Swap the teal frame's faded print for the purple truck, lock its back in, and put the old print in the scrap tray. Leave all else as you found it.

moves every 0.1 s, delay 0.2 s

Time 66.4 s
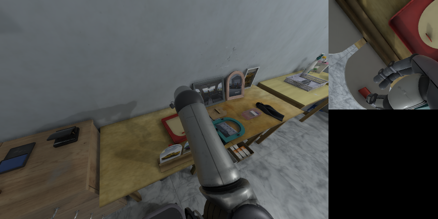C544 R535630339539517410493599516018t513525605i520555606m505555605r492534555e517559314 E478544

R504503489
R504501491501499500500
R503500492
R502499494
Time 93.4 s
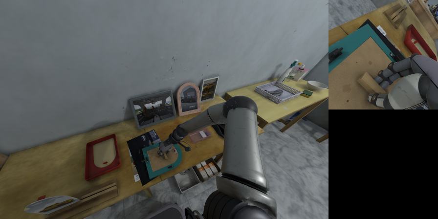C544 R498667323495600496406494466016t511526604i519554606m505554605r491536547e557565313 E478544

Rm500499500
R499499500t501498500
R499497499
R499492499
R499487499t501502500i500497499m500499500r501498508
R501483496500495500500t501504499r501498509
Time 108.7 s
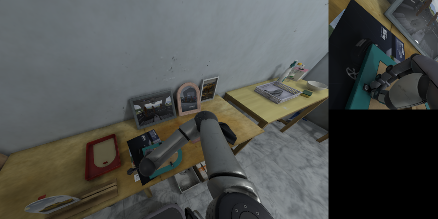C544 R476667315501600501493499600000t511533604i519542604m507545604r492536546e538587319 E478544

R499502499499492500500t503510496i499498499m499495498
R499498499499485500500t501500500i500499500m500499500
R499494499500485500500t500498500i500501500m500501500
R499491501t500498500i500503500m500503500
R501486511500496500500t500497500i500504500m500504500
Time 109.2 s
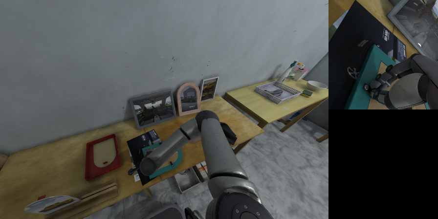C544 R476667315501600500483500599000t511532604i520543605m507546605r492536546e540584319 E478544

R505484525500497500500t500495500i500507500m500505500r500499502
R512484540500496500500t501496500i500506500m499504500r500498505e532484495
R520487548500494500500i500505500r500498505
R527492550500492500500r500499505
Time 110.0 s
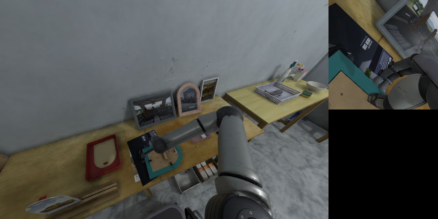C544 R486661337501600500467500595014t512526604i520552605m506553605r492534554e559576314 E478544

R506501506501498500500
hold
hold
hold
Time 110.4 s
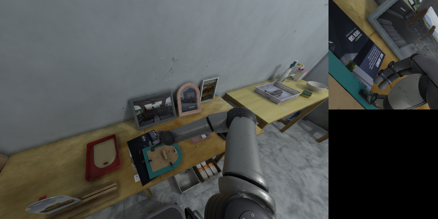C544 R491662342500600500463500593014t512526604i520552605m506553605r492534555e563576312 E478544

hold
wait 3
R500504499499500500500
R500509499
R501511500
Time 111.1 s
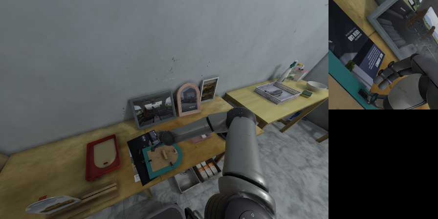C544 R491662342500600500463500593014t512526604i520552605m506553605r492534555e563576312 E478544

R500511500
R500509500
R500508499
R500505499
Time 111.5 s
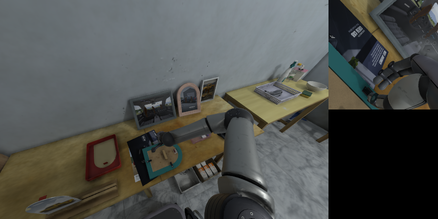C544 R492666342500600500463500593014t512526604i520552605m506553605r492534555e561578313 E478544

hold
hold
hold
Rt500504501i500497501m500494500
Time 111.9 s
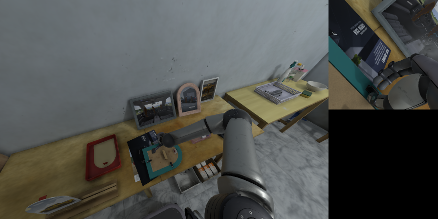C544 R492668342500600500463500593014t512526604i520552605m506553605r492534555e561579313 E478544

hold
Rt500505500i500495500m500494500
Rt500507500i500494500m500494500
Rt500507500i500494500m500494500
Rt500501499i500494499
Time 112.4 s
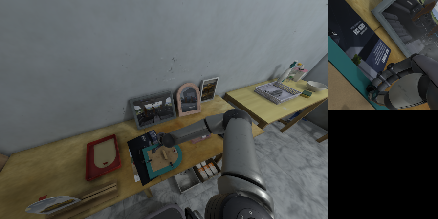C544 R492668342500600500463500593003t512531605i520547606m506546606r492534555e561579313 E478544

R499501500t501509496i499497498m499496497
R499503500t502517493i498495497m499493495r500500498
R499504499t503523490i498493496m498491493
R499505499t503522491i499494497m499490495r500500497
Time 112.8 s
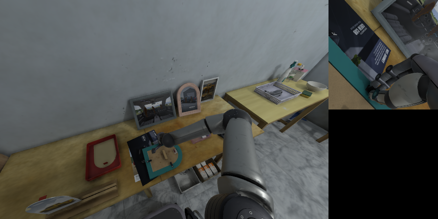C544 R492668342500600500463500593000t512532605i519543605m506544605r492534555e561579313 E478544

R500506499500496500500t503521491m499490495
R500506499499489500500r500500498
R500505498499481500500r500500498
R501505498499477500500
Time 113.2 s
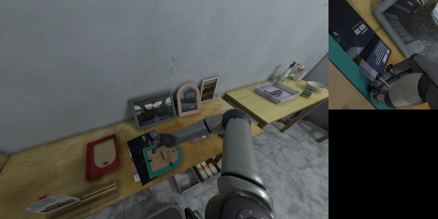C544 R491668343500600500458500591000t512533604i520544604m505545605r492534552e561579314 E478544

R502505497500476500500r500500498
R502505496500476500500e506494497
R502505496500475499500i498491497r500501498e501493499
R502505497499475499500e496490501
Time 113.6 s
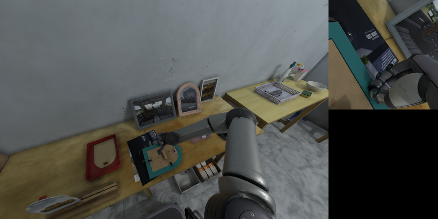C544 R492668342499600500436499576000t513533604i520545605m504544605r492534549e563576312 E478544

R502505497499475499500
R502505498499475499500
R502505498500476499500t501520491i498492496r500501499
R503505498500475499500
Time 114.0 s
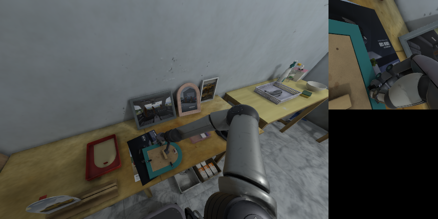C544 R492668341499600500416499555000t513533604i520545605m504544605r492535548e561571313 E478544

R503505498500475499500
R503505498500475499500
R503505499500476499500
R503505499500475499500
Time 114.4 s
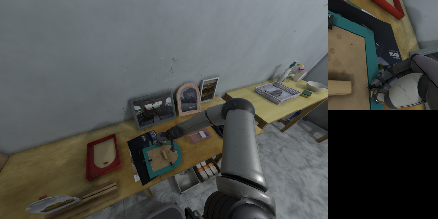C544 R493668341499600500404499528000t513533604i520546605m504544605r492536547e556566314 E478544

R503505499500475499500t499519492
R503505499500475499500
R503505500500476499500
R503505500500476499500
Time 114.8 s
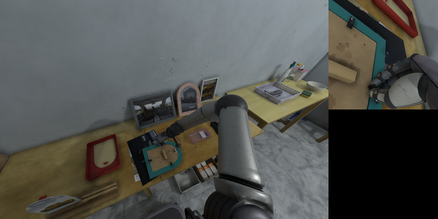C544 R494668340499600500400499500000t513533604i520546605m504544605r492536547e550565316 E478544

R503505500500475499500
R503505501500475499500
R503505501500475499500e481507505
R502505501501475499500
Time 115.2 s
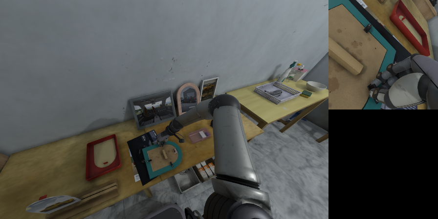C544 R495668340499600499404499471000t513533604i520546605m504544605r492536547e545566317 E478544

R502505501501475499500
R502505502501475500500t497519492
R502505502500480500500
R501505501500487500500
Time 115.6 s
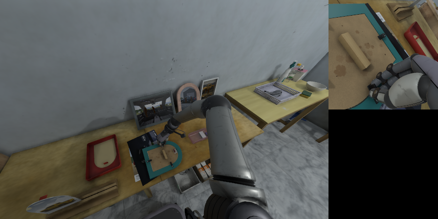C544 R496669340500600499416499445000t513533604i520546605m504544605r492536547e540568318 E478544

R500505501
R500505501501498499500
hold
hold
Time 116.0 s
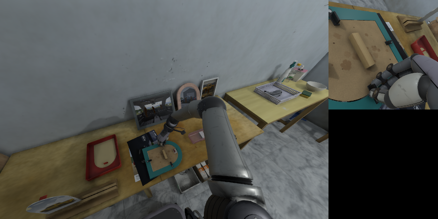C544 R496669340499600499423499436000t513533604i520546605m504544605r492536547e538569319 E478544

hold
R499501501500508500500t498510496i499495498m500495497
R499498501500515500500t500501500i500499500m500499500
R499494500500514500500t500498500i500502500m500501500
R499489500501508499500t500499500i500501500
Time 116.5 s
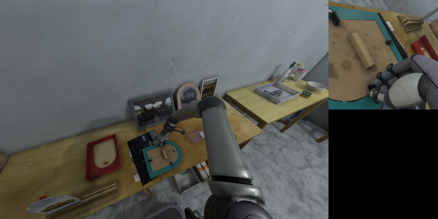C544 R496669340500600499420499440000t513533604i520546605m504544605r492536547e540568318 E478544

R501478502t500499500i500502500m500502500
R504466505503500500500t500497500i500503500m500503500
R509456510506498501500t500489500i500512500m500513500r500499503
R513451514511497501500t500481500i500519500m500520500r500499504
